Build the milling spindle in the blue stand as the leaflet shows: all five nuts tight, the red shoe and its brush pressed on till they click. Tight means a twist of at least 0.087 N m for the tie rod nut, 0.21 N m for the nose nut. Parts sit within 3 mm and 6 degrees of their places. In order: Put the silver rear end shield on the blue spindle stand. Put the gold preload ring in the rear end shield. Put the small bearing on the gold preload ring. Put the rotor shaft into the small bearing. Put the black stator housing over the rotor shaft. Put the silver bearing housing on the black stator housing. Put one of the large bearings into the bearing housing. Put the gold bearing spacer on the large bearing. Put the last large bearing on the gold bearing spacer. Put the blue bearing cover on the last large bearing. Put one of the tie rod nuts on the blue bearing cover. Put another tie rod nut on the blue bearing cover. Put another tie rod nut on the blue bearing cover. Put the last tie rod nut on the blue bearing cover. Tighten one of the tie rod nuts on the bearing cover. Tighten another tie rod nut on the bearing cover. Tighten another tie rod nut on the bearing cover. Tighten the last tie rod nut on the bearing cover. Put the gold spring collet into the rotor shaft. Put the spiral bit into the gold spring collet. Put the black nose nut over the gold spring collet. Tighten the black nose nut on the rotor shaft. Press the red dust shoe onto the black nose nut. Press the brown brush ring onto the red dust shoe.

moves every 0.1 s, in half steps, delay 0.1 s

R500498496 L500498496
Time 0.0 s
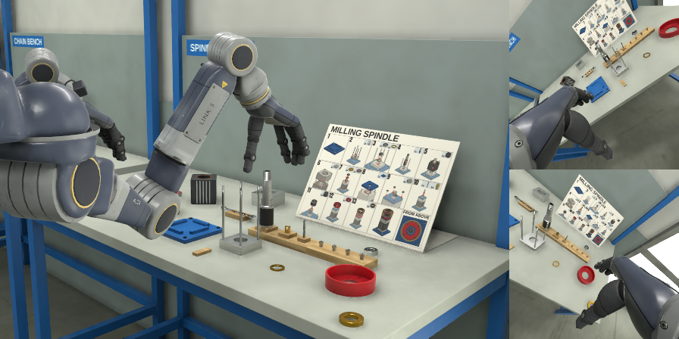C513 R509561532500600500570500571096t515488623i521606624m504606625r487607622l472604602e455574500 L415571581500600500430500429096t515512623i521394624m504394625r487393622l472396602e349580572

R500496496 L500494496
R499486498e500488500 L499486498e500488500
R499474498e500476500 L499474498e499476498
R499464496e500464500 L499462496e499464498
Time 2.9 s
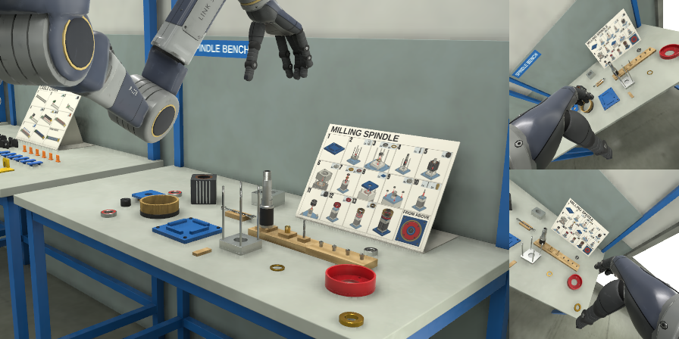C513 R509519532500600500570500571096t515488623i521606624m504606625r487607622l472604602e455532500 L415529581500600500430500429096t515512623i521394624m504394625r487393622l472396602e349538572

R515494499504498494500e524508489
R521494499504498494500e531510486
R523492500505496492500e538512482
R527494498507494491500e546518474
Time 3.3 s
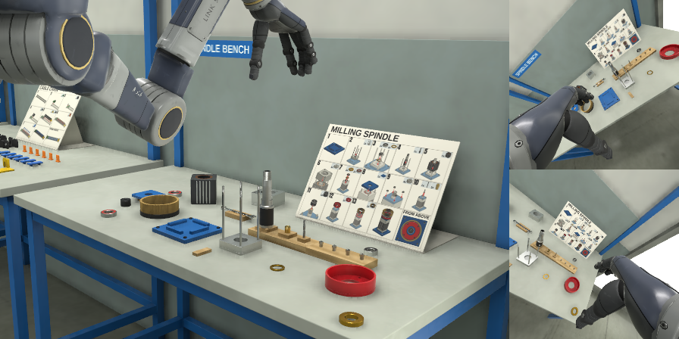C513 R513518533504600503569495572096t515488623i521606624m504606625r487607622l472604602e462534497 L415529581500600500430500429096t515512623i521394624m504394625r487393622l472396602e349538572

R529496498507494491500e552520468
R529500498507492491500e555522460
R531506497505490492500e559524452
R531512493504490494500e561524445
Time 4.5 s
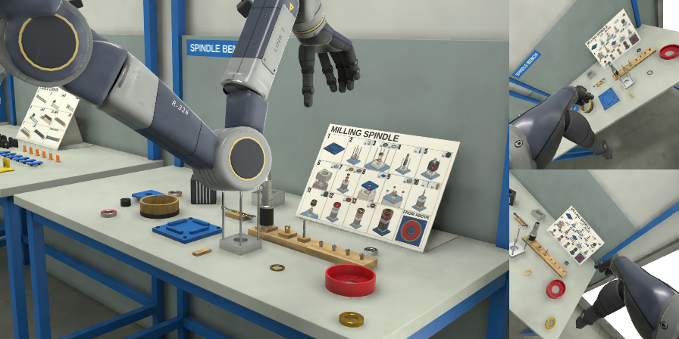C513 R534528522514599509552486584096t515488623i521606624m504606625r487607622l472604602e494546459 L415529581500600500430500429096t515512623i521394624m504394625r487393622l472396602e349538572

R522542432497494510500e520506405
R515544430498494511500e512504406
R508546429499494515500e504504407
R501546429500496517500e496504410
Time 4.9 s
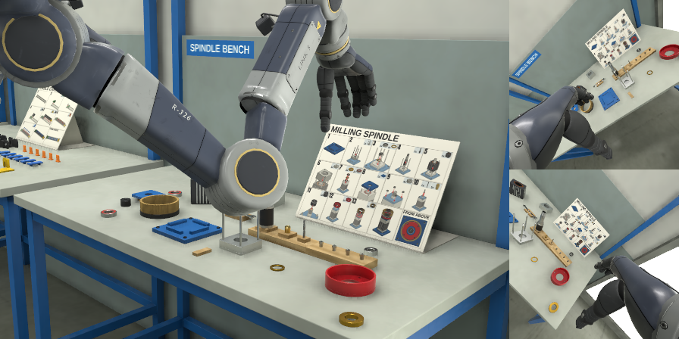C513 R539539506506600507548491588096t515488623i521606624m504606625r487607622l472604602e498548432 L415529581500600500430500429096t515512623i521394624m504394625r487393622l472396602e349538572

R496546433501498519500e489504414
R491542437503498520500e485504420
R486538441505500519500e482504428
R483534444505500519500e478502436
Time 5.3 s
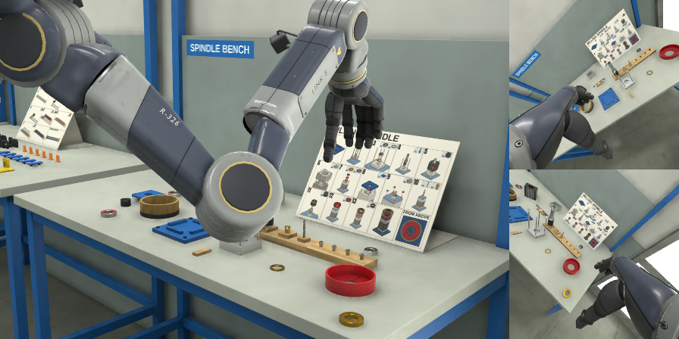C513 R537549492491599508547497588096t515488623i521606624m504606625r487607622l472604602e495549414 L415529581500600500430500429096t515512623i521394624m504394625r487393622l472396602e349538572

R481530449505502519500e476502443
R481526456506502517500e475502452
R482522464506502515500e478502459
R484518470505502513500e481500467
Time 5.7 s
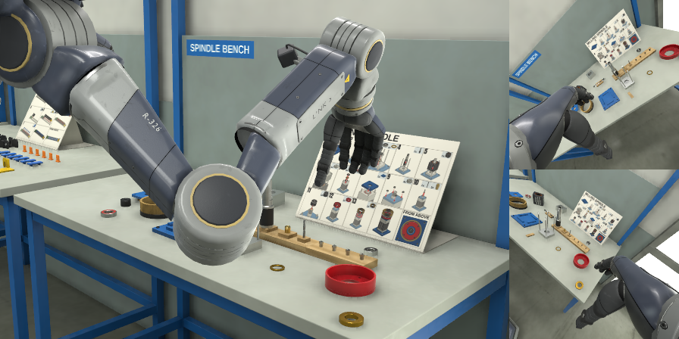C513 R533556482478597513548499588096t515488623i521606624m504606625r487607622l472604602e489550403 L415529581500600500430500429096t515512623i521394624m504394625r487393622l472396602e349538572

R486512475504502511500e484500474
R489508481504502509500e489498481
R491506488e493498488
R493502494501500502500e498500494
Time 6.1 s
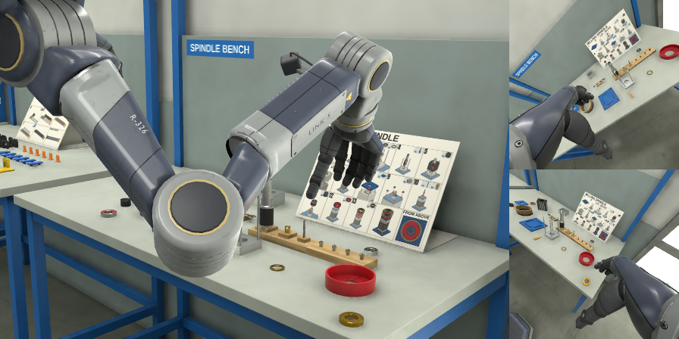C513 R531558477471594516549500587096t515488623i521606624m504606625r487607622l472604602e487550399 L415529581500600500430500429096t515512623i521394624m504394625r487393622l472396602e349538572

Re499500498
hold
hold
hold
hold
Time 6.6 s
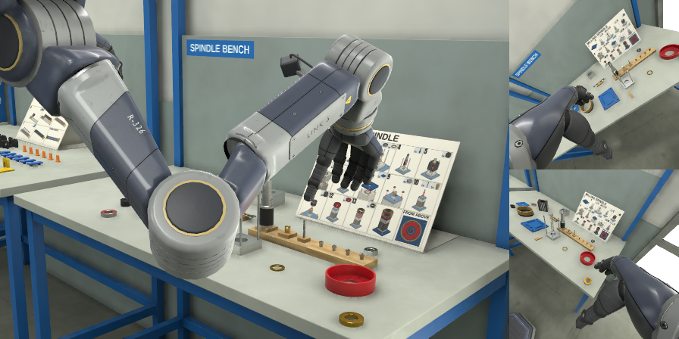C513 R530559477471594517549500587096t515488623i521606624m504606625r487607622l472604602e486550398 L415529581500600500430500429096t515512623i521394624m504394625r487393622l472396602e349538572

hold
R497498497
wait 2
R497498499 L491516510497504497500e476512488
L485534523491508493500e449526472
L478550534487512488500e434536456
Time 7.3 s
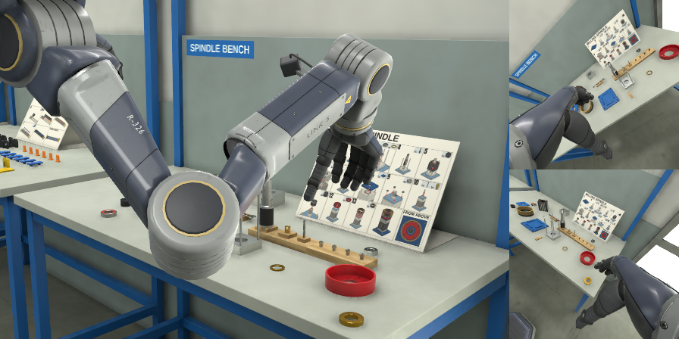C513 R530559476470594517550500587096t515488623i521606624m504606625r487607622l472604602e486550398 L415530581500600499429499430096t515512623i521394624m504394625r487393622l472396602e347539571

L474562540484516485500e444546446
L472570545481518484500e464556443
L473572547481518484500
L476566543484516485500
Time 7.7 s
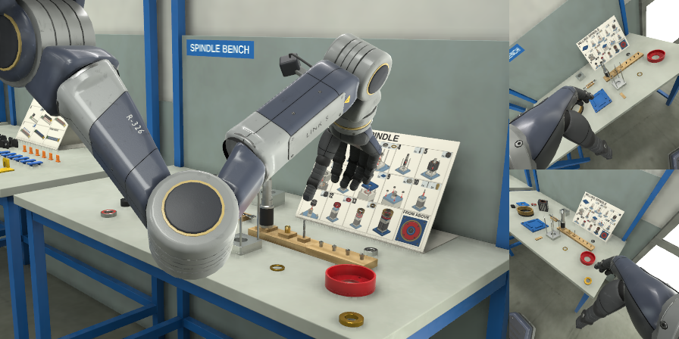C513 R530558477471594517549500587096t515488623i521606624m504606625r487607622l472604602e486550398 L410545591511598484420499440096t515512623i521394624m504394625r487393622l472396602e335551558

L478558538485514489500
L483546528488512492500
L486532520493508492500
L491516510
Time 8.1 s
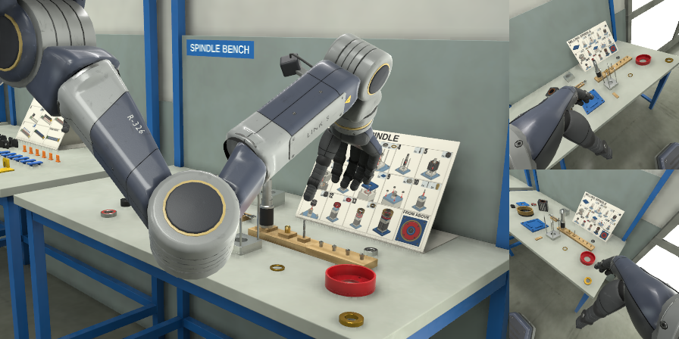C513 R530558477471594516549500587096t515488623i521606624m504606625r487607622l472604602e486550398 L406557598517594472414500449096t515512623i521394624m504394625r487393622l472396602e335556554

hold
hold
hold
hold
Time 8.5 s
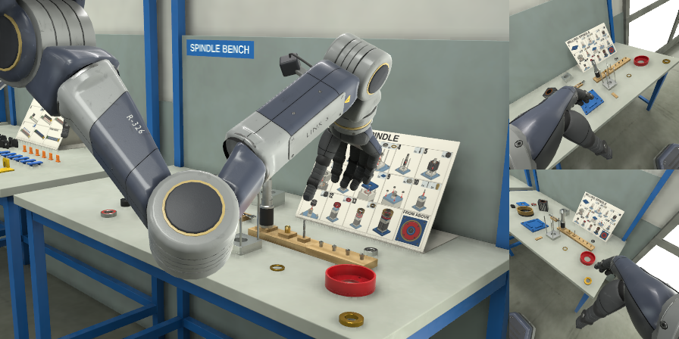C513 R530558477471594516549500587096t515488623i521606624m504606625r487607622l472604602e486550398 L405558599518594471414500449096t515512623i521394624m504394625r487393622l472396602e335556553

hold
L497498497
hold
hold
L499498498
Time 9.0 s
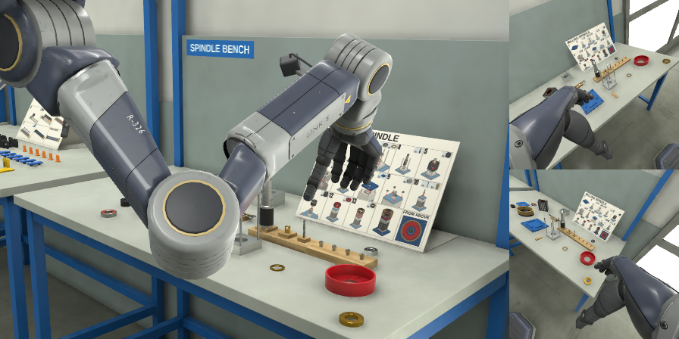C513 R530558477471594516549500587096t515488623i521606624m504606625r487607622l472604602e486550398 L405558599517594471414500449096t515512623i521394624m504394625r487393622l472396602e335556553

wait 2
Rt500497499i500504498m500502499
Rt499489495i500513494m500509496r500505498l500502499
Rt498482490i500519488m500515491r500512493l499507495
Rt501480486i500520486m500516489r500520486l498515488
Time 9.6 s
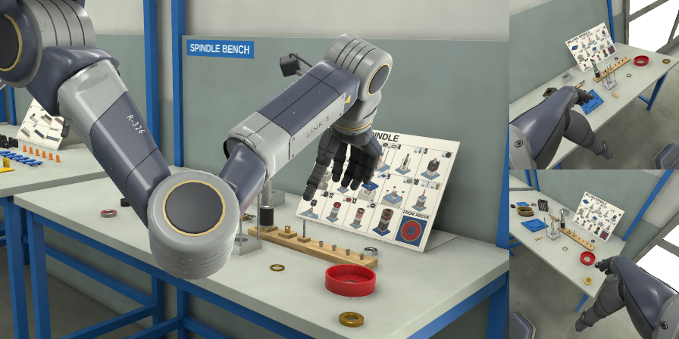C513 R530558477471594516549500587096t514478619i521616620m504614621r487612619l472606601e486550398 L405558599517594471414500449096t515512623i521394624m504394625r487393622l472396602e335556553

Rt500486488i500513489m500515488r500515489l498517485
Rt502492492i500508492m500510491l499512488
Rt499497496i500503496m500506494r500506494
Rt500499498l499504495
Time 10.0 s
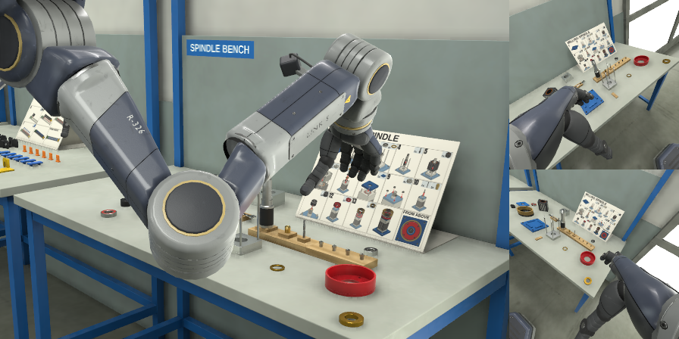C513 R530558477471594516549500587096t515464607i521629608m504629609r487627608l471621589e486550398 L405558599517594471414500449096t515512623i521394624m504394625r487393622l472396602e335556553

Rl499504496
B502505500
Rr500501500l499502497 B506513500
B510522500
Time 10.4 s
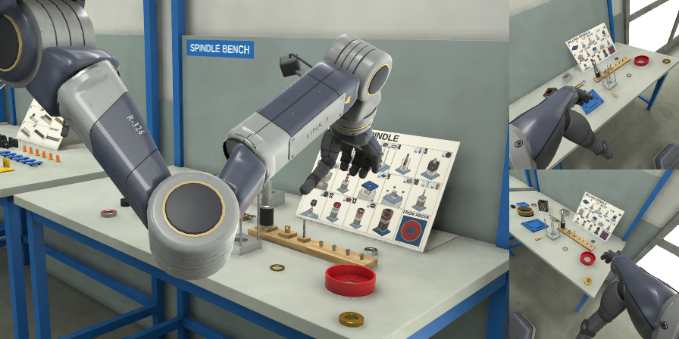C513 R530559477470594517549500587096t515464606i521629607m504630608r487630604l470624585e486550399 L405557599517594471414500449096t515512623i521394624m504394625r487393622l472396602e335556554

R493498509500500500500 B514531501
B518539501
B522546501
Rl500500501 B524551500
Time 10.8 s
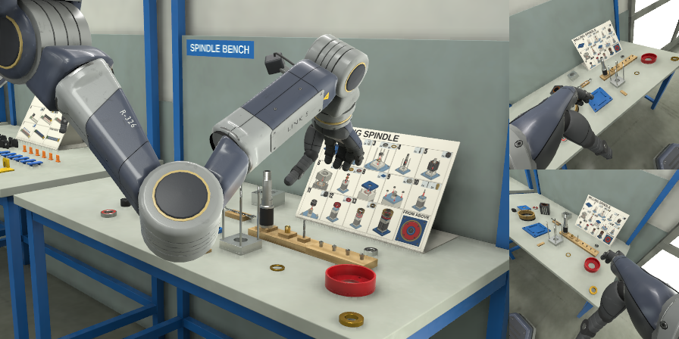C513 R522558496470594517549500587096t515464606i521629607m504630608r487631604l469625583e479550418 L398558618517594471414500449096t515512623i521394624m504394625r487393622l472396602e328556573

R499498498 B526555500
Rl501500500 B527559501
B528561501
Rl500501499 B528561501
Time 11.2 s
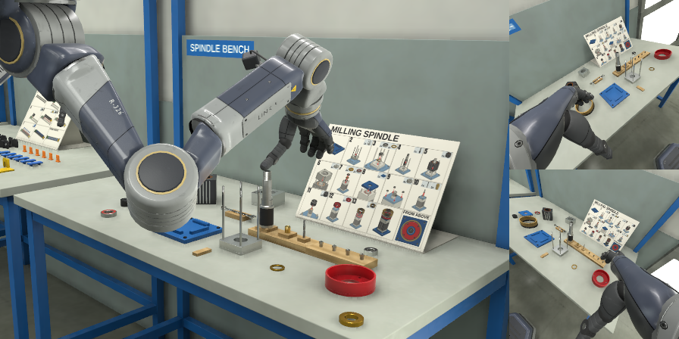C513 R513558522470594517549500587096t515464606i521629607m504630608r487631604l469625584e469550444 L388558644517594471414500449096t515512623i521394624m504394625r487393622l472396602e318556599

B528560501
B527558501
B526555501
B523550501
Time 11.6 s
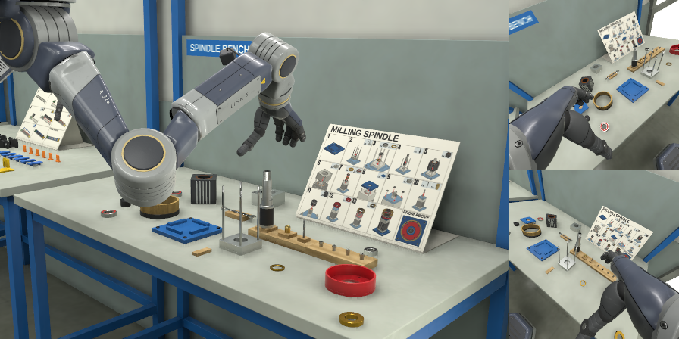C513 R503558550470594516549500587096t515464606i521629607m504630608r487631604l469626583e459550470 L377558671518594471414500449096t515512623i521394624m504394625r487393622l472396602e308556625

B520543500
B516536500
B513528501
B509519501
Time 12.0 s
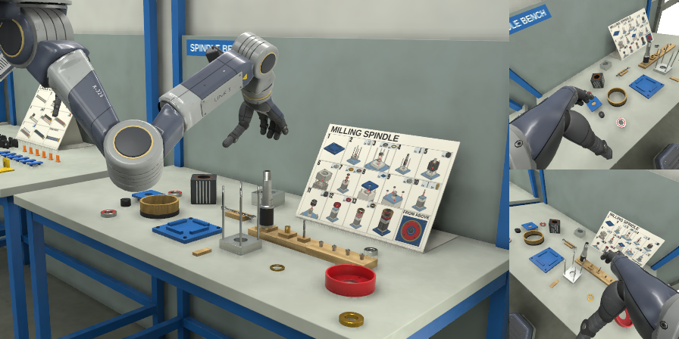C513 R496558567470594516549500587096t515464606i521629607m504630608r487631604l469626583e453550487 L370558688518594471414500448096t515512623i521394624m504394625r487393622l472396602e301556641

B505510500
hold
hold
hold
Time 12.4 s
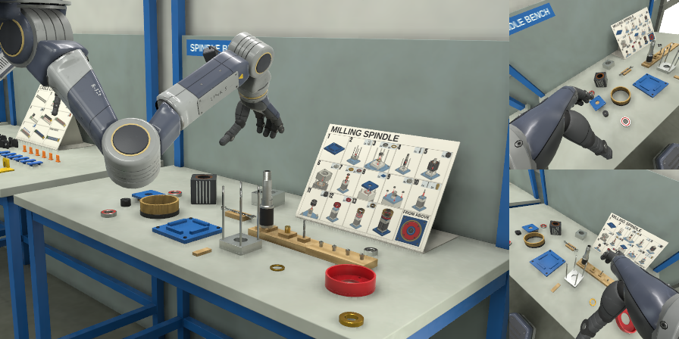C513 R495558569470594517549500587096t515464606i521629607m504630608r487631604l469626583e452550490 L370558690518594471414500449096t515512623i521394624m504394625r487393622l472396602e300556644

hold
hold
hold
hold
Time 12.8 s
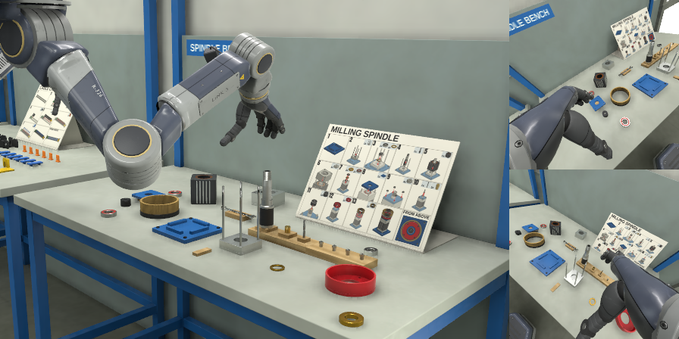C513 R495558569470594517549500587096t515464606i521629607m504630608r487631604l469626583e452550490 L370558690518594471414500449096t515512623i521394624m504394625r487393622l472396602e300556644

hold
hold
R500502504506506504500t500504504i500496504m500496504r500495504l501496505
R499504515514512508500t500511510i500488510m500488510r500487510l503490511
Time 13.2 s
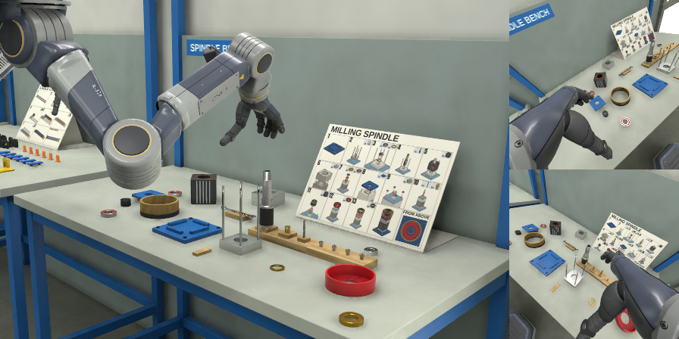C513 R495558569470594517549500587096t515464606i521629607m504630608r487631604l469625583e452550490 L370558690518594471414500449096t515512623i521394624m504394625r487393622l472396602e300556644

R498506524521518509500t500511510r500488510l502490511
R497508531526522512500t500509507i500494504m500493506r500495504l501496504
R497510537532528516500t500505503i500496503m500496503r500496503l500496503
R496512542535532519500i500496502m500499500
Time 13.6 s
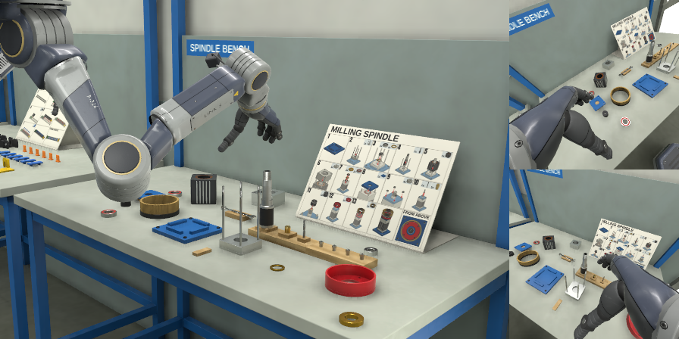C513 R495560578466584541564489576096t515476617i521618616m504619618r487620614l472615594e444559494 L370558690518594471414500448096t515512623i521394624m504394625r487393622l472396602e300556644

R497514544537532520500t500494496i500498502m500498502l500499501
R495514544537532520500t500498499i500499501m500499501
R495516544537534520500t500501500
R495516544537534518500t500503502e426542543
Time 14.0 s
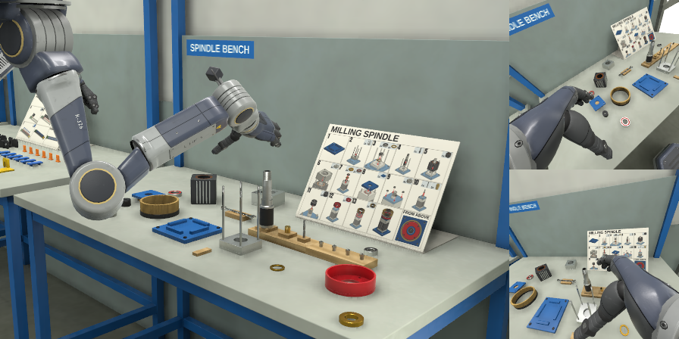C513 R495562587467566567581483556096t515474615i521616618m504617619r487617616l472613596e434568500 L370558690518594471414500448096t515512623i521394624m504394625r487393622l472396602e300556644

R493516545537532518500t500505503i500498501m500498501
R494516547537532520500t500499500i500499500m500499500
R494516547537534520500t500501500i500500499
R492516548537534518500i500501500
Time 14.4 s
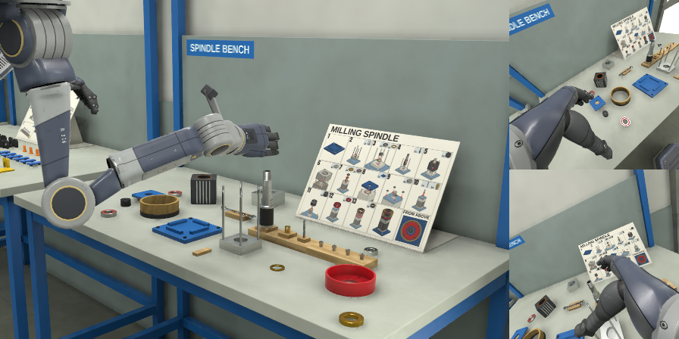C513 R495565600481536591595485526096t515477617i521615618m504616620r487617616l472614595e413578514 L370558690518594471414500448096t515512623i521394624m504394625r487393622l472396602e300556644

R492516548537532518500i500501500m500501500
R493516545535530519500
R495512538530526517500
R494510530524522512500
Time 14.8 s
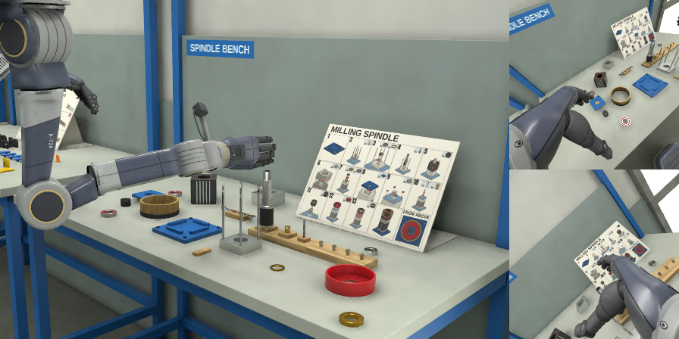C513 R494567610497513599600493503096t515478617i521616618m504617620r487617616l472614595e404579520 L370558691518594471414500448096t515512623i521394624m504394625r487393622l472396602e300556644

R497506520516516509500
R498504511511510507500
R500502504
hold
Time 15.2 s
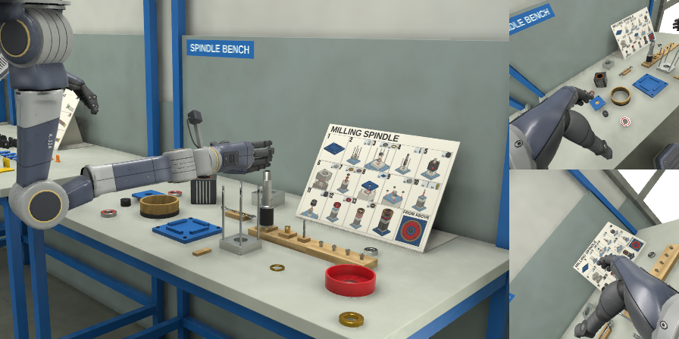C513 R494568615507502600600500493096t515478617i521616618m504617620r487617616l472614595e401579521 L370558691518594471414500448096t515512623i521394624m504394625r487393622l472396602e300556644

R499498496500502500500
R499498496
hold
R501504497
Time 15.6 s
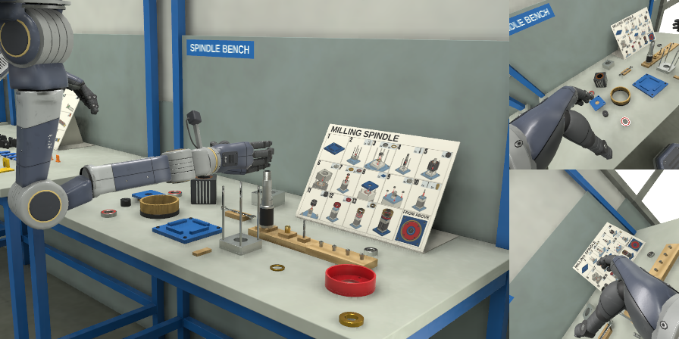C513 R494568615508502600600500492096t515478617i521616618m504617620r487617616l472614595e400579521 L370558691518594471414500448096t515512623i521394624m504394625r487393622l472396602e300556644

R501526497500498500500
R499550498
R500564496
R499568498
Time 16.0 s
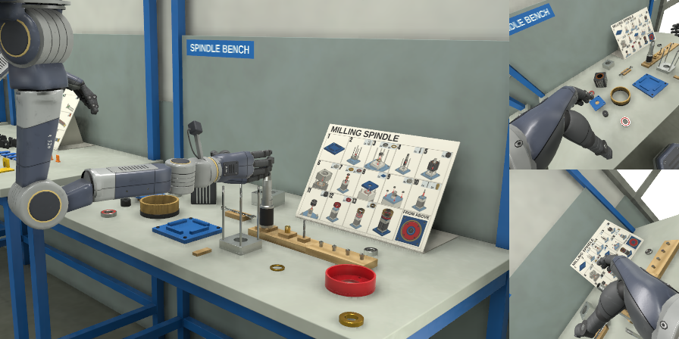C513 R494578615507502600600500493096t515478617i521616618m504617620r487617616l472614595e400579521 L370558691518594471414500448096t515512623i521394624m504394625r487393622l472396602e300556644

R499570498
R500570496
R500566496
R500560496
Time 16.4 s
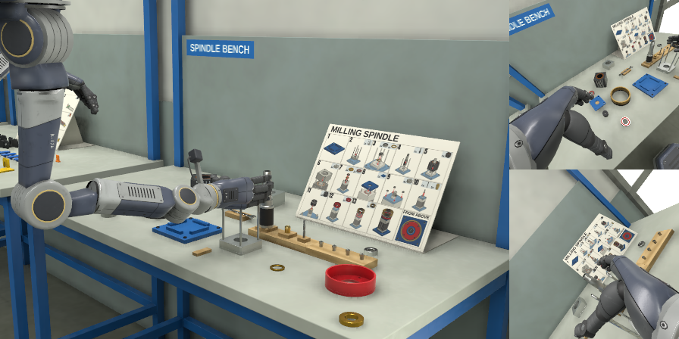C513 R494593615507502600600500493096t515478617i521616618m504617620r487617616l472614595e403579521 L370558691518594471414500448096t515512623i521394624m504394625r487393622l472396602e300556644

R501546497
R499532498
R499516498
hold
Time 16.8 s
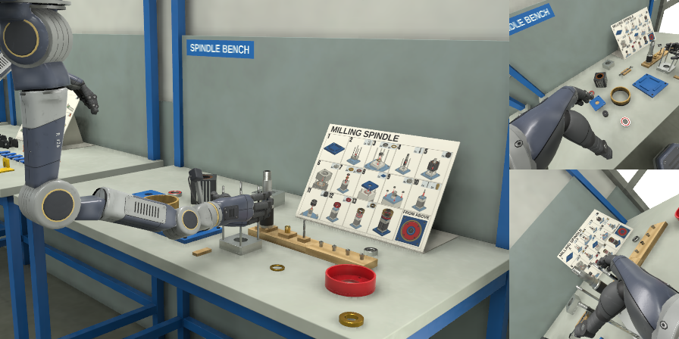C513 R494601615507502600600500493096t515478617i521616618m504617620r487617616l472614595e406579520 L370558691518594471414500448096t515512623i521394624m504394625r487393622l472396602e300556644

hold
Rt500503502i500495503m500495503r500496503l500496503
Rt500504502m500494503r500495503l500495504
Rt500504502i500494503m500494503r500494503
Rt500502502i500495503m500495503r500494503l500496503
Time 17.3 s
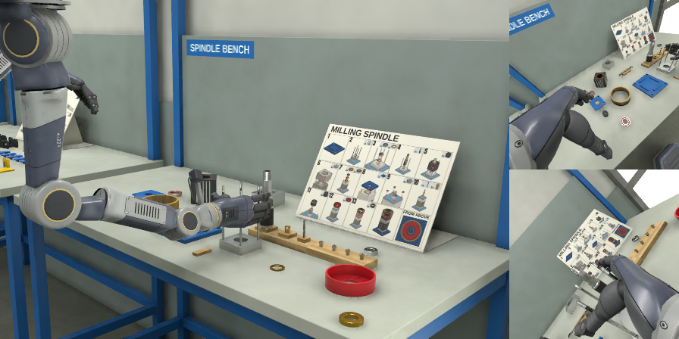C513 R494601615507502600600500493096t515481619i521612621m504612622r487613618l472610598e406579520 L370558691518594471414500448096t515512623i521394624m504394625r487393622l472396602e300556644

Ri500495503m500496503r500495503l500493505
Rt500501501i500495502m500495502r500496502l500493504
Rt500506503i500494502m500494501r500495501
Rt500506503i500499500m500494500r500495500
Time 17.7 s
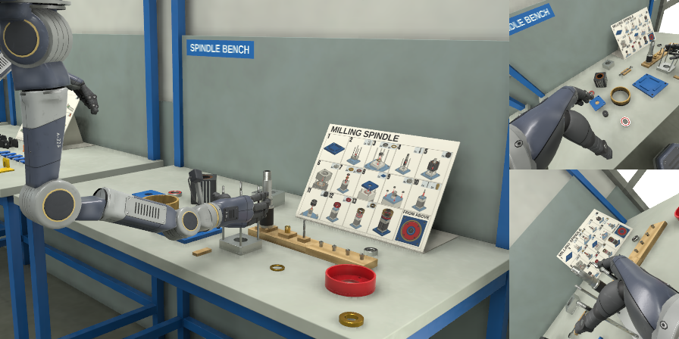C513 R494601615508502600600500492096t515482621i521607624m504607625r488608621l472603603e406579520 L370558691518594471414500448096t515512623i521394624m504394625r487393622l472396602e300556644

Rt500506503i500502499m500495500r500494500l500501500
Rt501502500m500495500r500494500
Ri500501500m500495500r500494500l500505497
Ri500501500m500495500r500494500
